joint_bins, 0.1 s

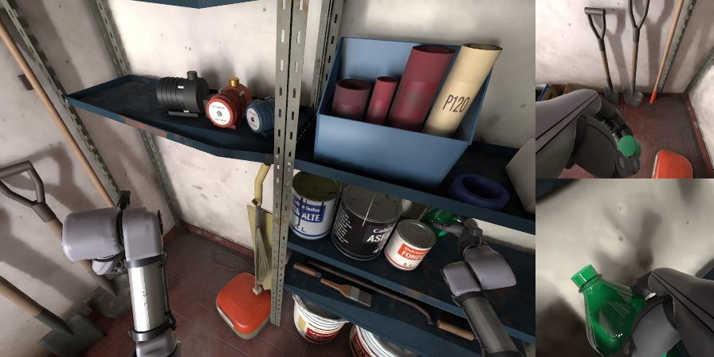R joints 18 40 69 5 -21 112, 640 -643 937, 91 22 -35, 24 -97 0, 77, tips 15 1 125, 25 92 125, 5 94 125, -15 93 122, -37 88 110. L joints 44 -12 94 -26 -113 79, 615 229 1019, 33 -40 -86, -22 -91 34, 23, tips 15 -26 124, 22 -64 125, 5 -65 125, -12 -43 56, -28 -40 51. Torso joints 475. Base. Head -10 40. Camera 244 -15 1518, 75 -13 -64, -17 -98 0

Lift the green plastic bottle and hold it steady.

113 133 141 102 110 166 165 128 128 128 128 128 128 128 128 128 128 128 128 128 128 128 147 125 97 117 127 125 23 128 128 128 128 128 128 128 128 128 128 128 128 128 128 128 128 128 128 128 128 128
